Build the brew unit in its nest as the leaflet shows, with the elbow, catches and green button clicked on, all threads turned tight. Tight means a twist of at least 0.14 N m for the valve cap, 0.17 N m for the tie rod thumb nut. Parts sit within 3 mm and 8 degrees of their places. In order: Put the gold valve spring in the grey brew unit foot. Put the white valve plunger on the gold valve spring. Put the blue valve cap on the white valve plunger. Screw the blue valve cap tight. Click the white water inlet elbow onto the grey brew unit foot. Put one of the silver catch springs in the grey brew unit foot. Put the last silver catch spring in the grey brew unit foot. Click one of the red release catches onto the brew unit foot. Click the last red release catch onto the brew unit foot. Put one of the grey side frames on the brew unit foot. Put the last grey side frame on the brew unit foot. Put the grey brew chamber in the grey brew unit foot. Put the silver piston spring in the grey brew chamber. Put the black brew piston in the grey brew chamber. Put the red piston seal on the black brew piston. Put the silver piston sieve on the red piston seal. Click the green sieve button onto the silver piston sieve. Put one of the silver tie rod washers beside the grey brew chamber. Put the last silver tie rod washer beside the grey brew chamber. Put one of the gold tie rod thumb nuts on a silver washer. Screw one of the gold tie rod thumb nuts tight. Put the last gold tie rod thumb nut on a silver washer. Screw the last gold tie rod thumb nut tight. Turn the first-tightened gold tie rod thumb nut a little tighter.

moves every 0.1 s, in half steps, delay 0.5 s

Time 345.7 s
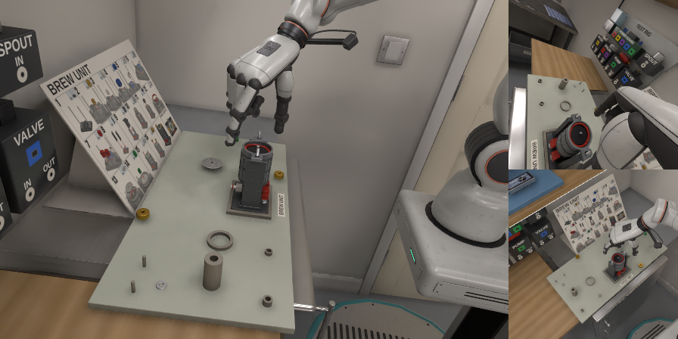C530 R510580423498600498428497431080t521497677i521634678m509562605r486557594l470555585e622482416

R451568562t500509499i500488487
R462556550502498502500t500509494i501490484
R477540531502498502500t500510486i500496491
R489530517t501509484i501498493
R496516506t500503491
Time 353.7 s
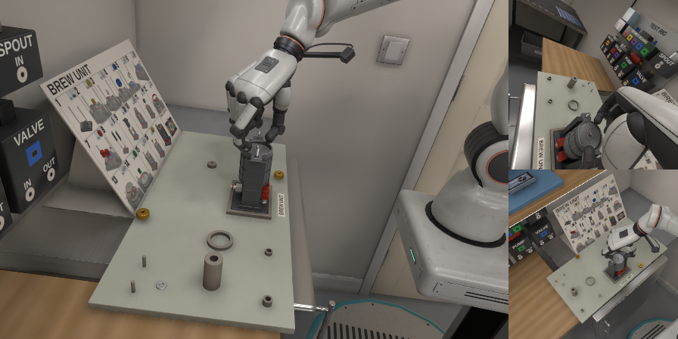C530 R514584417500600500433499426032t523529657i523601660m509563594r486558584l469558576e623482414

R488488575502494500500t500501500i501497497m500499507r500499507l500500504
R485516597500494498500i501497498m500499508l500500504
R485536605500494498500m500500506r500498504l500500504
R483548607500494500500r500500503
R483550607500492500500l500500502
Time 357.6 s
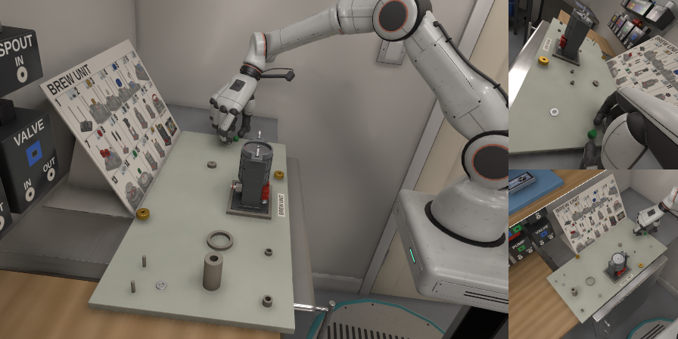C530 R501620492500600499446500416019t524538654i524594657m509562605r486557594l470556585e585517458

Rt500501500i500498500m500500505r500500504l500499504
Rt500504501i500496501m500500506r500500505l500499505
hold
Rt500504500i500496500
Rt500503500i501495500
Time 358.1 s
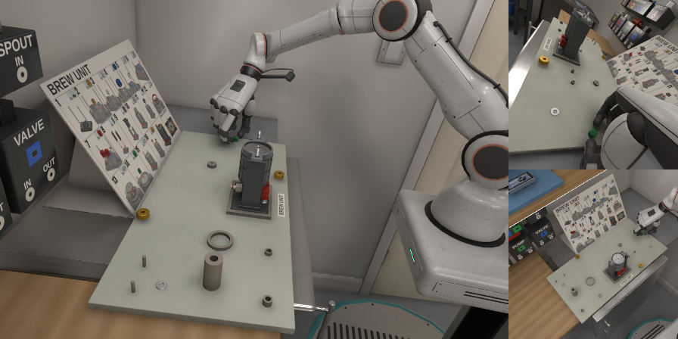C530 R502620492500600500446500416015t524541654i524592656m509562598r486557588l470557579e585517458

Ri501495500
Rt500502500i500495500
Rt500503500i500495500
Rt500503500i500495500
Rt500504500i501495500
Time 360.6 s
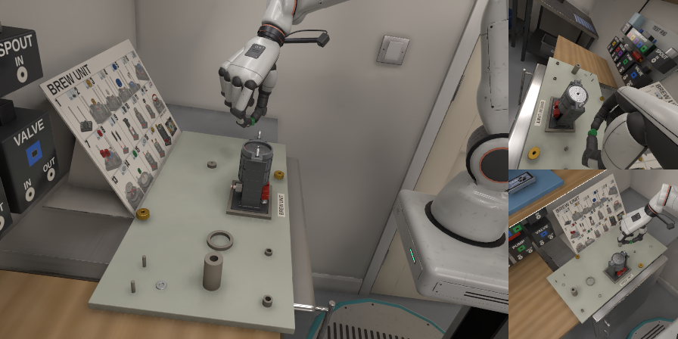C530 R510581438500600501446501416002t524549654i526581657m509563590r486560580l469559573e613485421

R502538496
R500520502
hold
hold
hold
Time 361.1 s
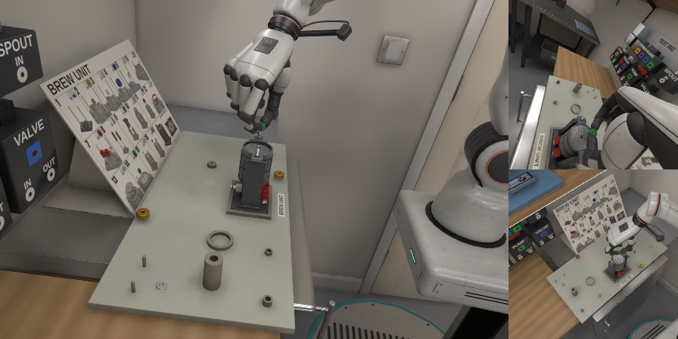C530 R513579417501600501446501416003t524549654i526581657m509564589r486560580l469559572e620483415

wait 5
R502500502
hold
R502500502
hold
hold
R502500502
R502502502
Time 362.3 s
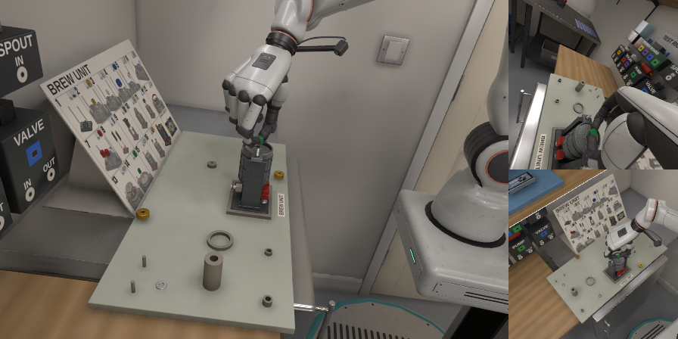C530 R513583417500600500446500416003t524549654i526581657m509564589r486560580l469559572e618483416

R502504502
R502502500
R502502500
hold
R500502500
hold
R500500498
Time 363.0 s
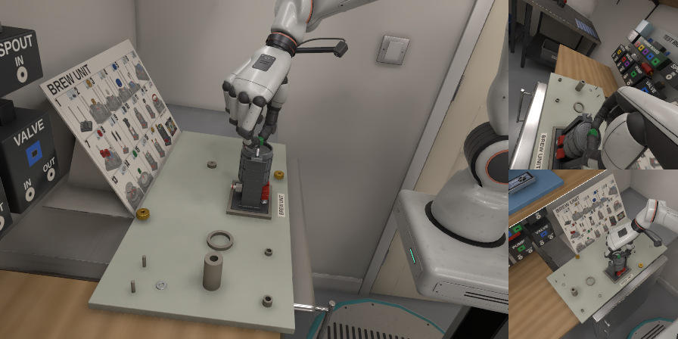C530 R513584417500600500446500416003t524549654i526581657m509564589r486560580l469559572e618483416

R500500498
R502504500
R502504502
R502504502
hold
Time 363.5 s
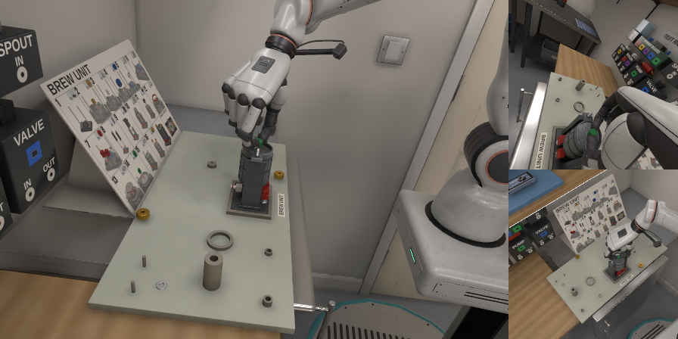C530 R513584417500600500446500416003t524549654i526581657m509564589r486560580l469559572e618483416

hold
hold
Rt501503499i501497499
Rt501500500i500499500
Rt500499500i500501500
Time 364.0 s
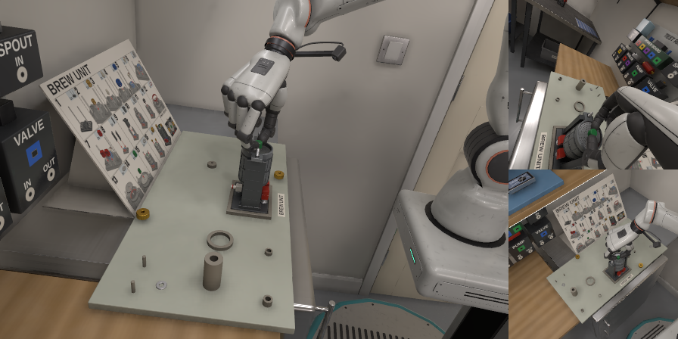C530 R513586417500600500446500416003t524549654i526581657m509564589r486560580l469559572e617484416

Rt499498500i499502500
Rt500498500i500502500
R502498500t500497500i500503500
Rt500496499i500504499
Rt499499500i499505500m500499504r500499502l500499502
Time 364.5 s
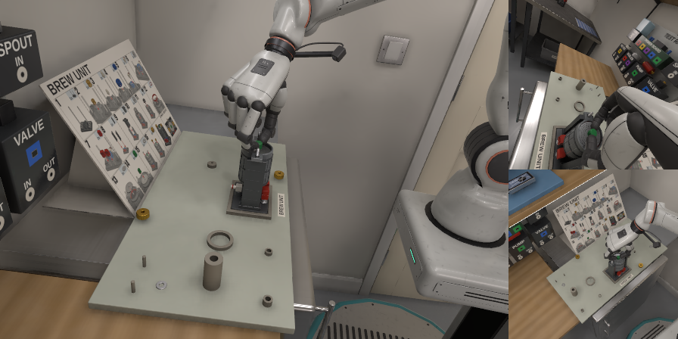C530 R513586417500600500446500416005t525547655i526582657m509564589r486560580l469559572e617484416

Ri499503500m500499508r500498506l500499504
Rt500501500m500499508r500499505l500498505
R502490502m499500509r500498509l501497508
R504478502m499499507
R504476502m500498505r500499506l501499505
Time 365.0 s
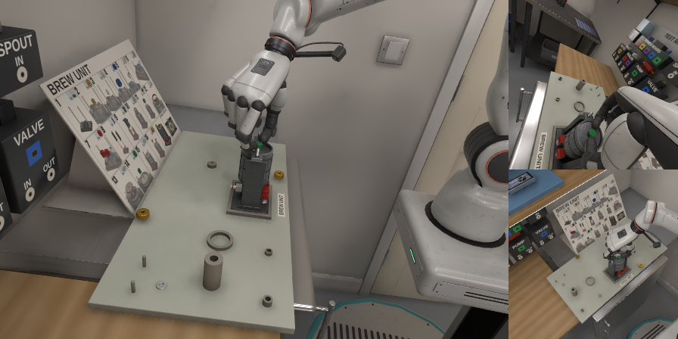C530 R513585417500600500446500416011t524543654i526587657m509564590r486560580l469559573e617484416

R502486500m500500503r500500503
Rm500500503r500500502l501500502
hold
Rr500500501
Rt500505501i501494500
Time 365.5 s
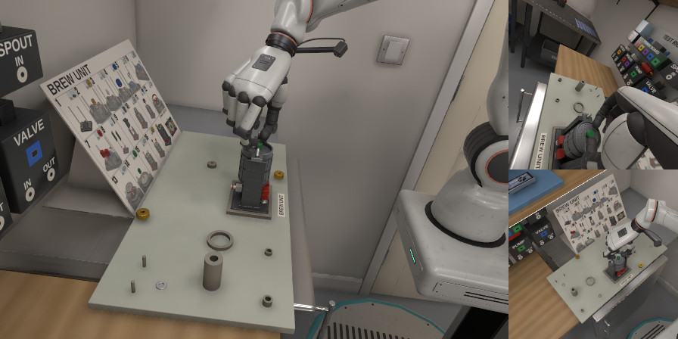C530 R513582417500600500446500416010t524544654i525589657m509562602r486557591l469555582e619483416

hold
Rt500504500
Rt500503500i500494500
Ri500494500
Rt500503500i500494500
Rt500504500i501494500
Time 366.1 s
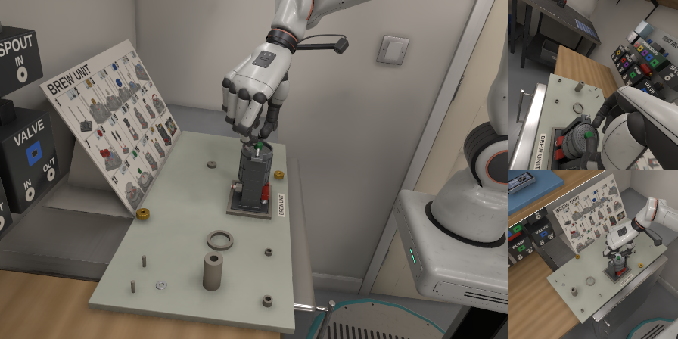C530 R513582417500600500446500416006t524547655i525586657m509561605r486557594l470555584e619483416

Rt500504500
Rt500504500i501496499
Rt500504500i500498499
R502502502t500505499
R502508502t500502498i500497498
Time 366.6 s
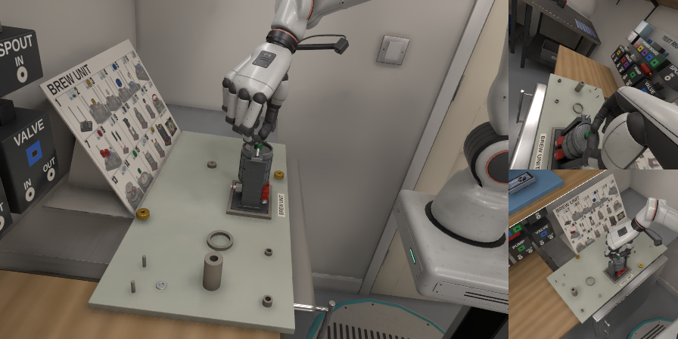C530 R513582417500600500446500416000t524551655i526578658m509561605r486557594l470555584e619483416

R502514500t501505497i501494497m500500495r500500496l501500496
R502516500t500501499i500497499l501501496
R502520502i500498500m500500495r500500496
R502524502t502511495i502489495m500500496r500501496l500501497
R502530504t503522489i504480488m500500496r500500496l500501497
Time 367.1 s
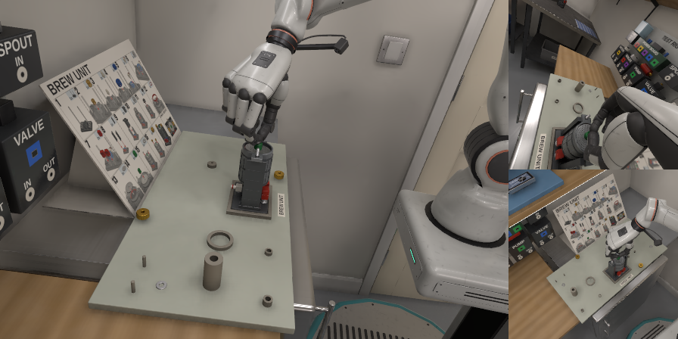C530 R513582417500600500446500416000t524557655i527575657m509561605r486557594l470555584e618483416

R504534504502498500500t505528484i506475483m500500496r500501496l500501497
R504534504i505476485m500500496r500501496l501501497
Rm500500496r500501496l501501497
Rm500500496r500501496l500501497
Rm500501497r499501497l500501497
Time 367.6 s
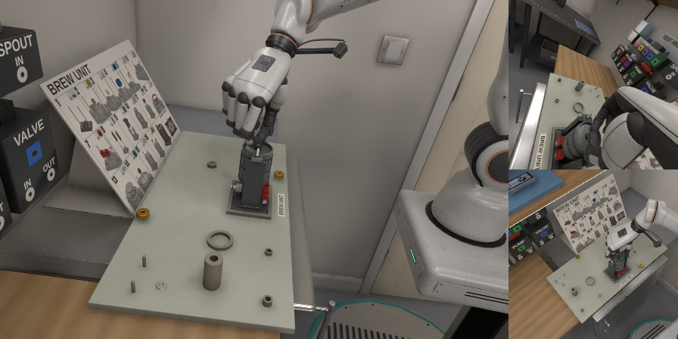C530 R513584417500600499446499416000t524557653i527572654m509562598r486558588l470557579e617483416

Rm500501497r499501497
Rm500502498r499502498
Rl500501499
Rr500502499
hold
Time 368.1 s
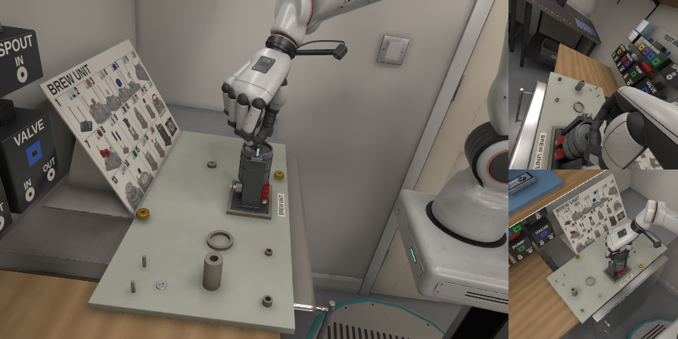C530 R513584417500600500446500416000t524557652i527572653m509562592r486559582l469558574e617483416

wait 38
R504532502
R504522502t504523488i504480488m500500501r500500501l501499501
R504510502t502508496i501495497m500498507r500500504l500500504
R504496502t500492501i498511502m500498512r500499508l501497509
R504482502t500487503i497517503m500499513r500497507l501497510
R502466502498504500500i498514503r500498505l501497507
R502456506498510500500r500500503l501498504
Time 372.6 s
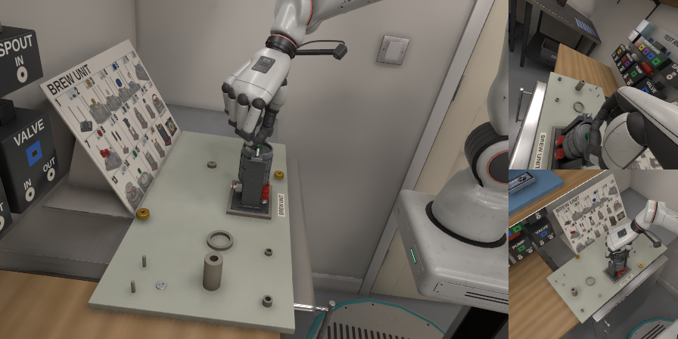C530 R513584417500600500446500416000t524557652i527572653m509564589r486561579l469560572e618483416

R505454524500522502500t500498500m499500502r500500503l501500502
R508460546500534502500r500500503l501500501
R512496572498538500500
R514536591498534500500r500499502
R515558599500532502500
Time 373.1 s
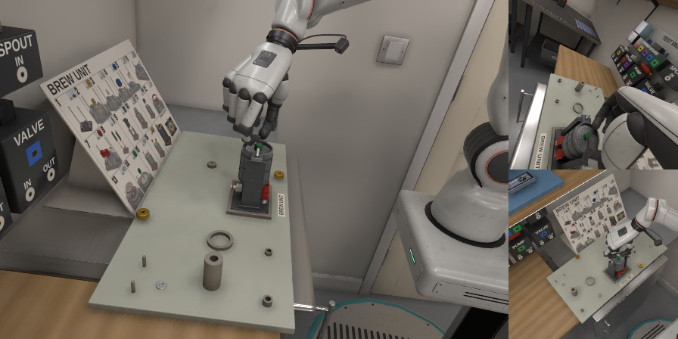C530 R513579417500600500445500417008t524546655i525588657m509562604r486558589l469556583e621483415

R515562599502532502500r500499502
R515564599502530500500
R515566599502530500500
R515564597502530502500
R517564599502532502500
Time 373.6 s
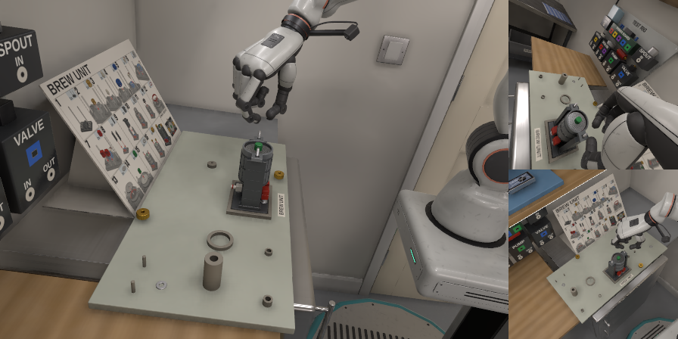C530 R516578435499600498422498437009t524545655i525588657m509562605r486558592l470556584e626482416

R515562595504530502500
R514560587504528502500
R511556566504526502500
R508554546504522502500
R505544522504512502500
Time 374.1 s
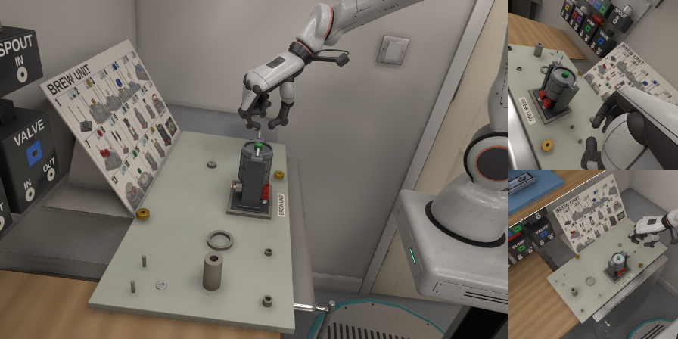C530 R519595462498600498407497462009t524545655i525588657m508562605r486557594l470556584e620484424

R502534506502504500500
R500516498
hold
hold
hold
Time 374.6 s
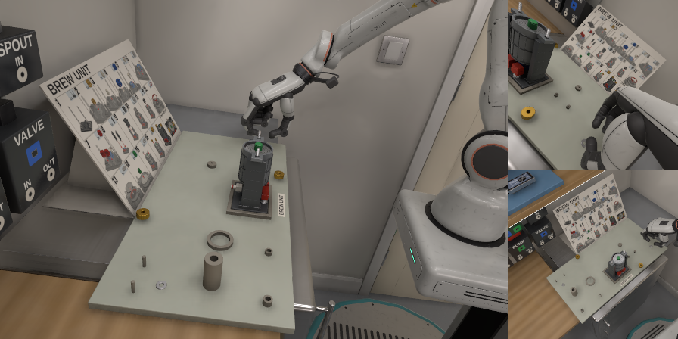C530 R522611480497600498401496485009t524545655i525588657m508562605r486557594l470556584e615487432

hold
hold
hold
R500500498
hold
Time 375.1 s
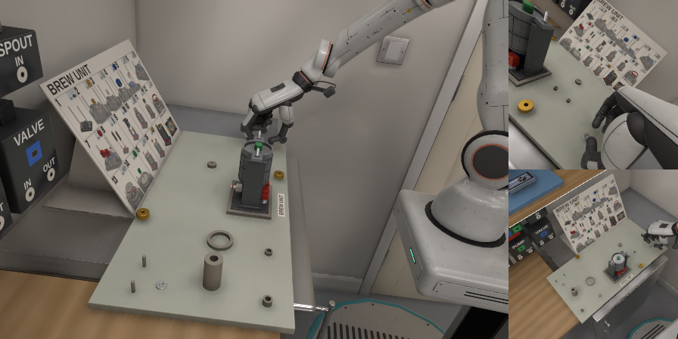C530 R522614480497600499401497486009t524545655i525588657m508562605r486557594l470556584e614487433

hold
hold
R500514500
R500526500
R502530500
R502522500
R502512500
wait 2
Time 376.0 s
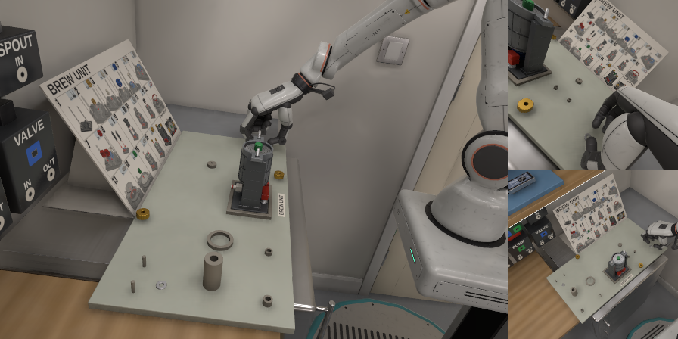C530 R522617480497600499401497486009t524545655i525588657m508562605r486557594l470556584e612488434

Rt500505500i500495500
hold
hold
R502502498t500503500i500495500
hold
Rt500502500i501495500
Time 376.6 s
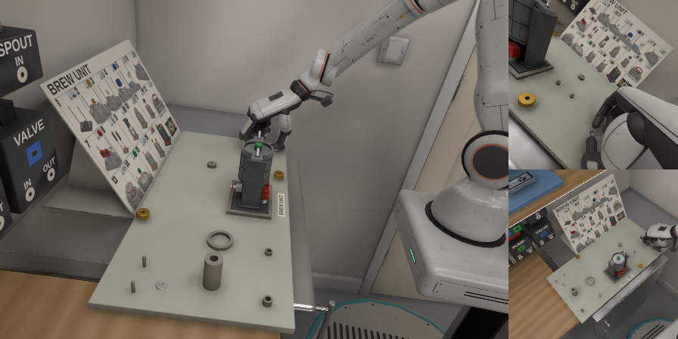C530 R522620480496600499401496486008t524545654i525587657m508562605r486557594l470556584e611489436

Rt500503500i501495500
Rt500499500i500499500
Rt500501498i500497498m500500499r500500499l500500499
Rt500503498i500496498m500500495r500500496l500500496
R504492500l501500496
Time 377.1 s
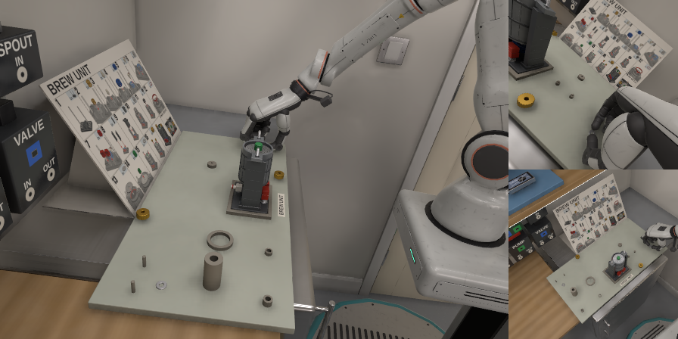C530 R521620480496600499401496486000t524551655i525583657m509562605r486557594l470556584e611489436

R504474500m500500495r500500496l501501496
R502444500m500500496r500500496l501501496
R500414498t501503499i501498499m500500496r500500496
R500394490t500502499m500501496r499501497l500501497
R499388474r499502498l500501499
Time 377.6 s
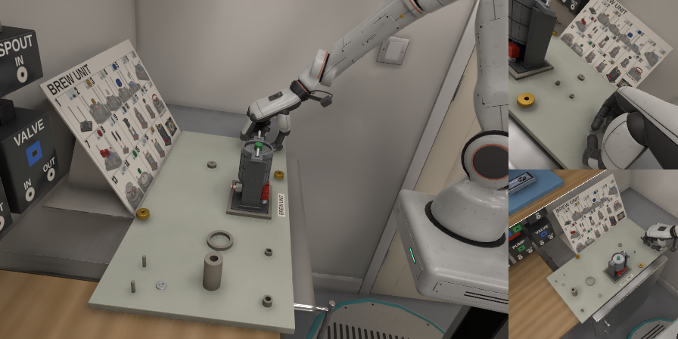C530 R522620480496600499401496486001t524550654i526582657m509562601r486557590l470556581e611489435

R495400448t500503499i500497499r499502498
R492424418t500504499i500496498l500500499
R489448396m500500499r500501498
R488462384500500500500t501504498m500500498r500501498l500501498
R488470384m500500498r500501498
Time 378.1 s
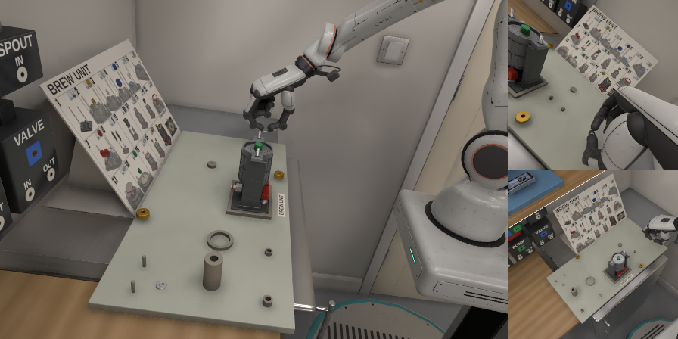C530 R522597478496600500401496486001t524550655i526582657m509563595r486558585l470557577e621484425

R488472384m500500498r500501498
R488472384
R488472384
R489472388
R489474390
